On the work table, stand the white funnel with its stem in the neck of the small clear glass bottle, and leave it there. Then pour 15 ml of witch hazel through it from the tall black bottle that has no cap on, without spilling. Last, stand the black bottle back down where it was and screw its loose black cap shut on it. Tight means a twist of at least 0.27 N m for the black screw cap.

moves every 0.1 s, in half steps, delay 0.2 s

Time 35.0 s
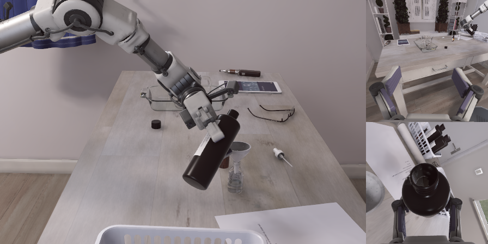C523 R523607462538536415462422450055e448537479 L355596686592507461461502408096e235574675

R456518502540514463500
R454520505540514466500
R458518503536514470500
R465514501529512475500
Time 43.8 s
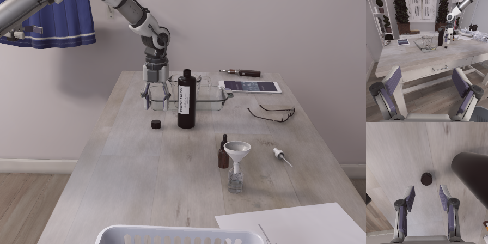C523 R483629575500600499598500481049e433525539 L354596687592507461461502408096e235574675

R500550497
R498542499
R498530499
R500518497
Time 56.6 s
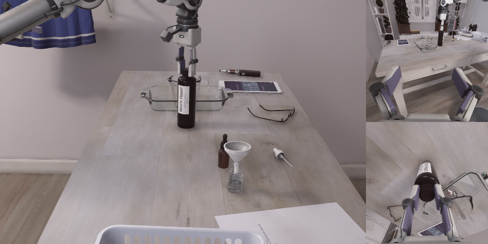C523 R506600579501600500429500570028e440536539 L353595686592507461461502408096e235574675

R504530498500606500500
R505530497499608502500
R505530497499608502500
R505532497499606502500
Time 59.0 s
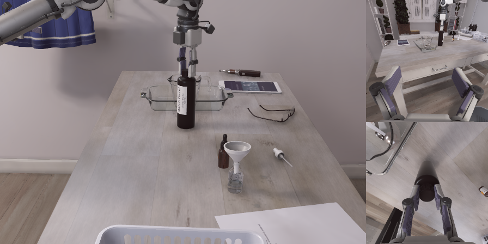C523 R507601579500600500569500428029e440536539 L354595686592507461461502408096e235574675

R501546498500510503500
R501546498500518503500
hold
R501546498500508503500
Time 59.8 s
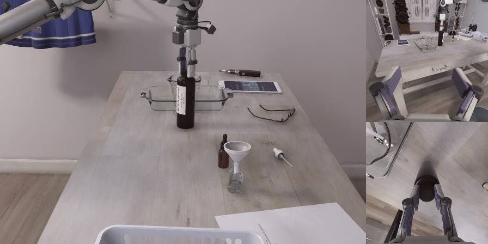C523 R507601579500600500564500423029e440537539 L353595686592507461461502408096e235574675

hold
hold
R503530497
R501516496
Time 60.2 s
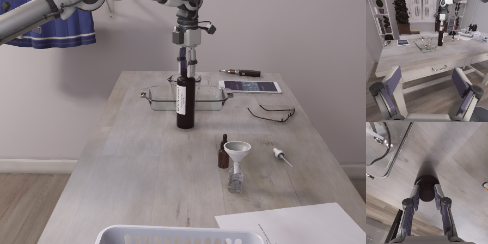C523 R507601579500600500563500422029e441537539 L353595686592507461461502408096e235574675

R500508497
R498502496500500500512
R497500495
R497498495
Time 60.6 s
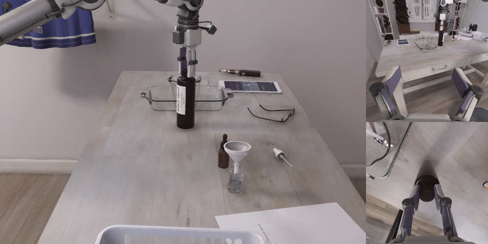C523 R507601579499600500562500422028e440536539 L354596686592507461461502408096e235574675

hold
R497498497502496501500
R498500496502484501500
R500502497500468500500
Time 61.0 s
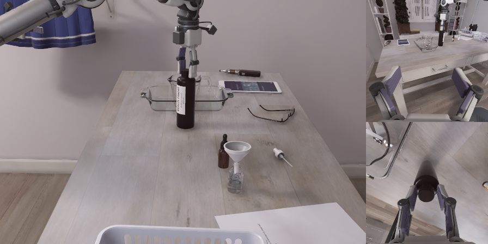C523 R507601578500600500563500422041e440534538 L355595687592507461461502408096e235573675

R498500496500460500500
R498500496500460500500
R498500496500474500500
R498500496500488500460
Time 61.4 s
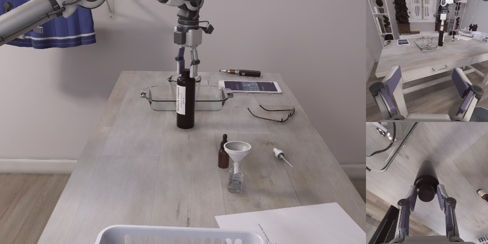C523 R507601579499600500576501435041e440535538 L355595687592507461461502408096e235574675

hold
hold
hold
hold
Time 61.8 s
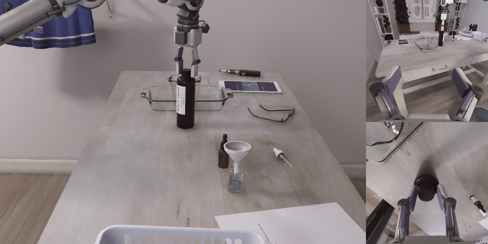C523 R507601578499600500584500445041e440535538 L355595687592507461461502408096e235574675

hold
hold
hold
R500502497
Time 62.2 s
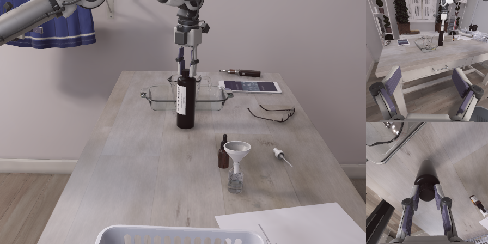C523 R507601578499600500583500445029e440535538 L355596687592507461461502408096e235574675

R503512497
R504524498
R507534498
R508542499500502500500
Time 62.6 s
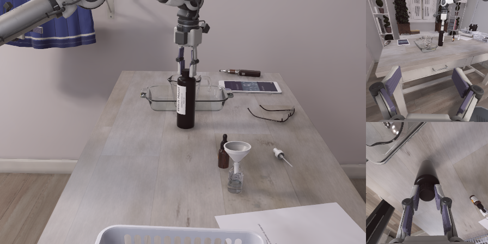C523 R507601578499600500583500445029e440535539 L354596687592507461461502408096e235574675

R511544499502506501500
R511544499502512501500
R511544499502518501500
R510544498500522500500
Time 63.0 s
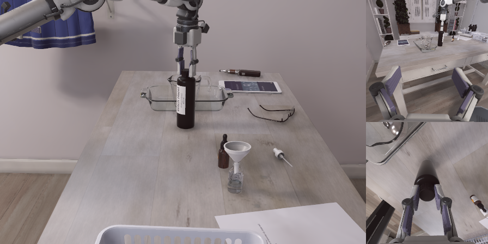C523 R506601579500600499583500444029e441538539 L353595686592507461461502408096e235573675

R508544497500520500500
R507544495499516502500
R507544495500514503500
R507544495500510503500
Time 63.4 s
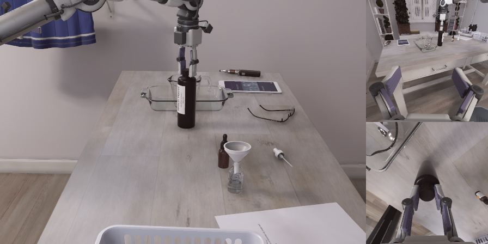C523 R507601579500600500575500434029e441538539 L353595686592507461461502408096e235573675

R505544494499506502500
hold
hold
R504546495
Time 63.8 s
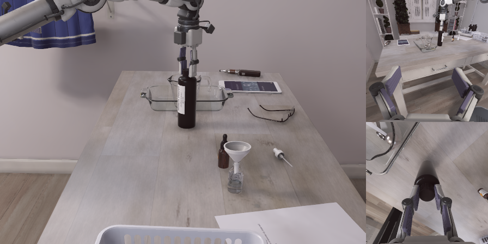C523 R507601579500600500571500430029e441538539 L353595686592507461461502408096e235573675

R504550495
R507554495
R507556495
R507558495500506503500
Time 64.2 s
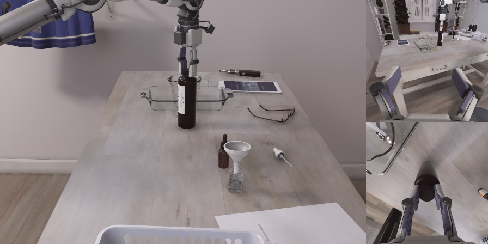C523 R507601579501600500571500430029e441538539 L353595686592507461461502408096e235573675

R507558495499510504500
R507558495497510503500
R505552497497508503500
R504548495497506503500
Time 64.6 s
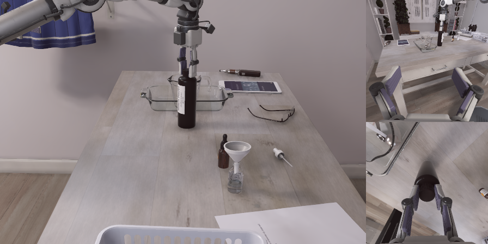C523 R507601579501600502569501428030e441539539 L353595686592507461461502408096e235573675

hold
hold
hold
R502526494499502502500
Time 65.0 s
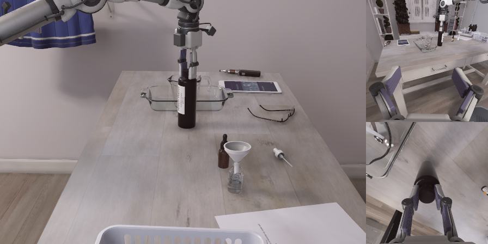C523 R507602579500600501566500425029e441539539 L353595686592507461461502408096e235573675

R501510496500500503500
R500504494
R498500496500500500533
hold
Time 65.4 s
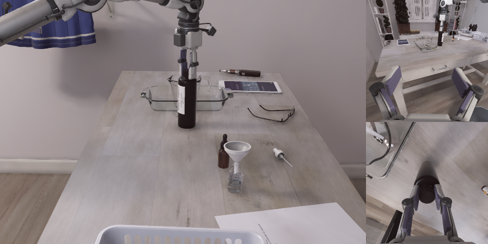C523 R508602579500600501566500425029e441538539 L354596686592507461461502408096e235573675

hold
hold
hold
hold
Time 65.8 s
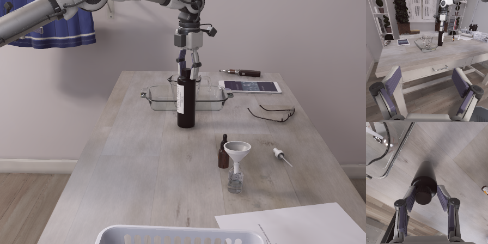C523 R508603579500600500566500425061e440536539 L355595687592507461461502408096e235573675

R498496496
R498488496
R498478496
R498458496
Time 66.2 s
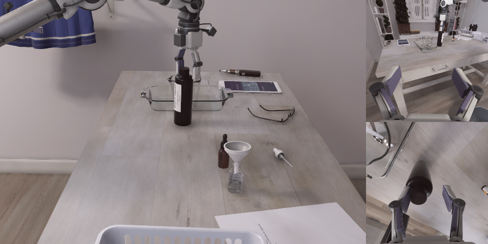C523 R508602579500600500566500425062e440536539 L355595687592507461461502408096e235573675

R498442496
R498430496
R497436497
R498454496
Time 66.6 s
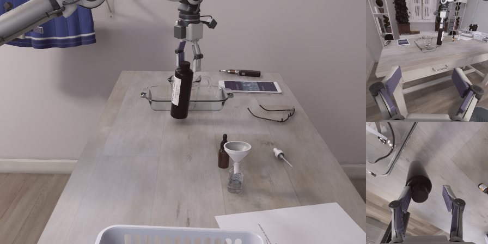C523 R508595579500600500566500425062e439534538 L355595687592507461461502408096e235574675

R498472496
R498486496
hold
R497500495
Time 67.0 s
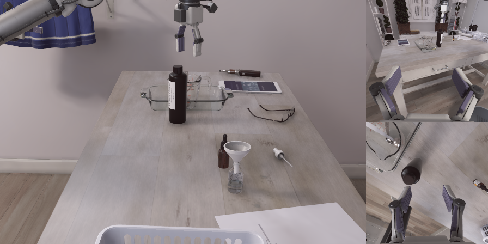C523 R508585579500600501566500425062e439534539 L354596687592507461461502408096e235574675

hold
hold
R493506502500500500488
R485512511
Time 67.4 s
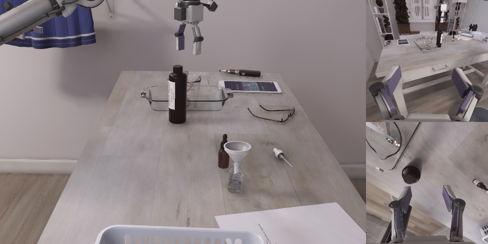C523 R508583579500600500566500425062e439534539 L355596687592507461461502408096e235574675

R475520523
R467528532
R467534532
R472534526
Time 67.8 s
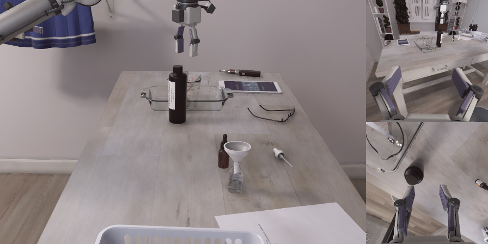C523 R506585581500600500566500425050e438533540 L355596687592507461461502408096e235574675

R484526515
R493518505
R496510499
R497504497502498501500
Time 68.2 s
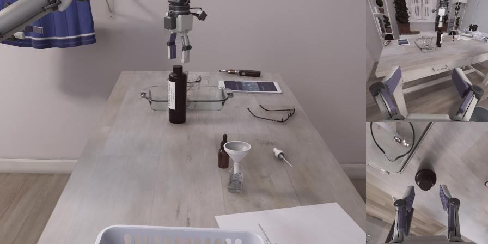C523 R500592588500600500566500425050e435531544 L355596687592507461461502408096e235574675

R498498496
hold
hold
R498506496
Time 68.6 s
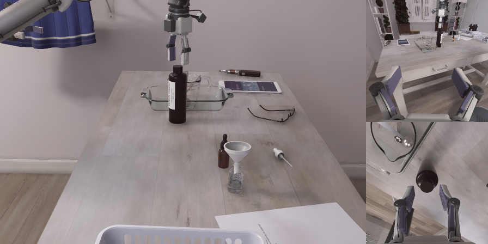C523 R500594588499600501567501426050e435531544 L355596687592507461461502408096e235574675

R498514496
R498526496
R500532497
R500528497
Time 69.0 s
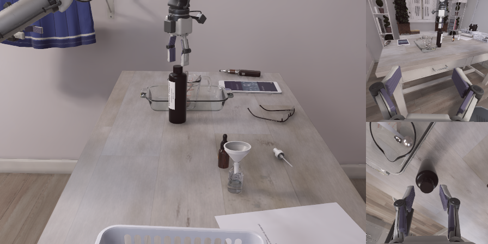C523 R500594588499600501567501426050e435531544 L355596687592507461461502408096e235574675

R498520496
R498508496
R498502496501500498460
R498498496500500500460
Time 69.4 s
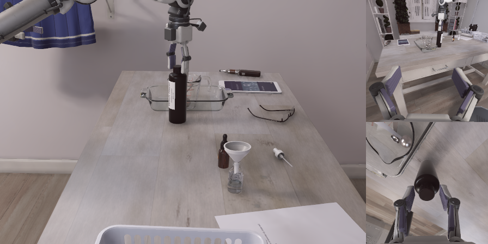C523 R500601589499600501567501426050e436533544 L355596687592507461461502408096e235574675

R498498496500500500460
R500500497500500500470
R500498497
R500496497
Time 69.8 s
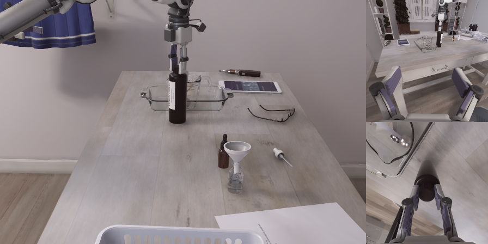C523 R500601588499600501567501426029e435533544 L355596687592507461461502408096e235574675

R500490494
R503484490500492500500
R508482481500478500500
R518488470501460498500
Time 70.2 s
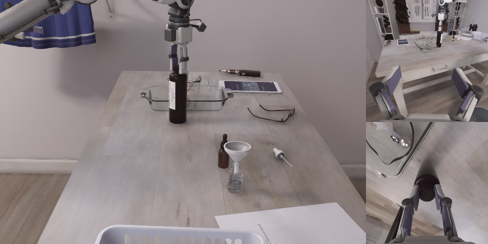C523 R500601589499600500567501426029e435533544 L355596687592507461461502408096e235574675

R525492461501448498500
R527498460500448500500
R523504464500454500500
R512508476500468500500
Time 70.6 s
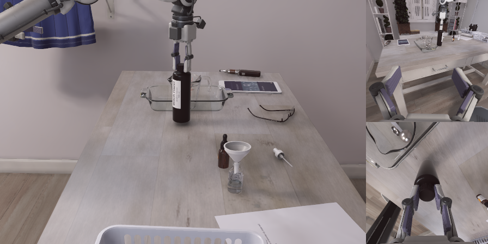C523 R503599585500600501580501440029e437533541 L355596687592507461461502408096e235574675

R505510485500484500500
R501508493500494500500
R500504494
R498500496
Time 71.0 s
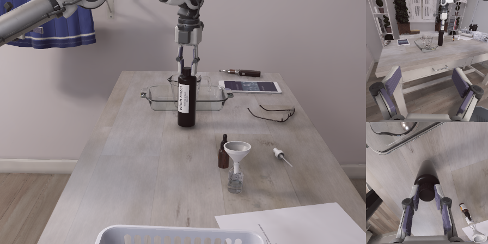C523 R507600579499600501594501466029e440535538 L355596687592507461461502408096e235574675

hold
hold
hold
hold
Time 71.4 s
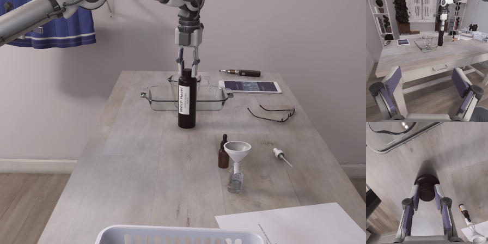C523 R507601579499600501594501467029e440535538 L355596687592507461461502408096e235574675

R497500497
hold
hold
hold
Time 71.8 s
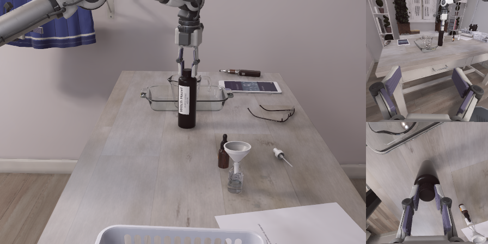C523 R507601579499600500594501467029e440535538 L355596687592507461461502408096e235574675

R498500496500500500533
hold
hold
hold
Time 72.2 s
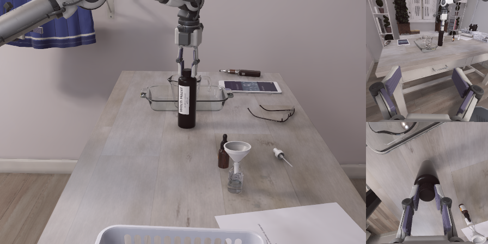C523 R507601579499600500594501467032e440535539 L355596687592507461461502408096e235574675

R498498496
R498490496
R498478496
R498460496
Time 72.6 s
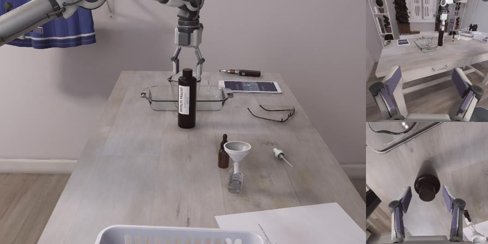C523 R507601579499600500594501467062e440535539 L355596687592507461461502408096e235574675

R498444496
R498434496
R498438496
R498452496
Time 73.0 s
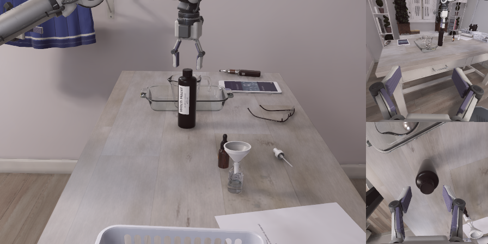C523 R507596579500600500594501467062e439534538 L355596687592507461461502408096e235574675

R498470496
R498486496
hold
hold
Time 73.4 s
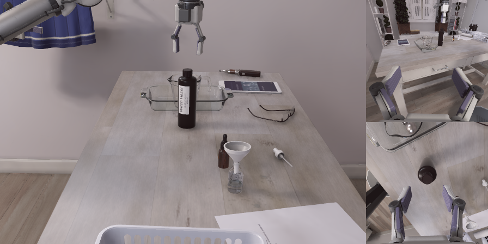C523 R507584579500600500594500467062e439534539 L355596687592507461461502408096e235574675

hold
hold
hold
hold
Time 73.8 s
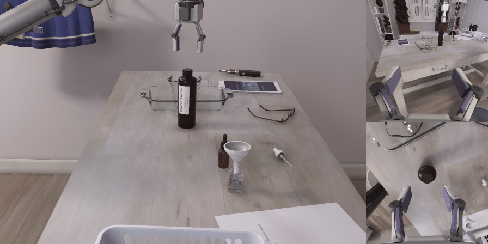C523 R507583579500600500594501467062e439534539 L355596687592507461461502408096e235574675

hold
hold
hold
hold
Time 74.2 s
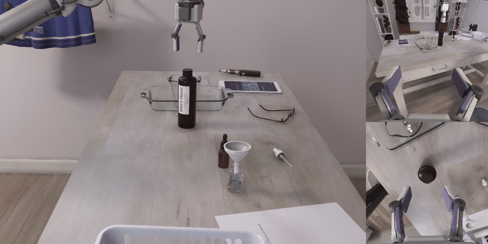C523 R507583579499600500594501467062e439534539 L355596687592507461461502408096e235574675

hold
hold
hold
hold
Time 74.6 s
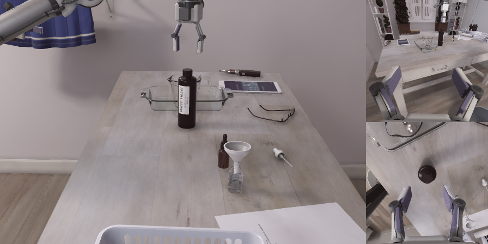C523 R507583579499600500594501467062e439534539 L355596687592507461461502408096e235574675

hold
hold
hold
hold
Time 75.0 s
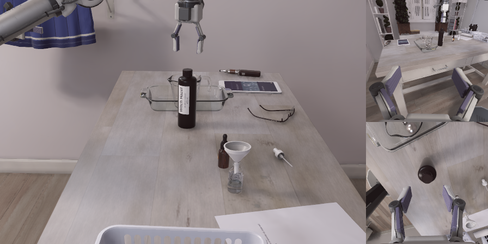C523 R507583579499600500594501467062e439534539 L355596687592507461461502408096e235574675

done
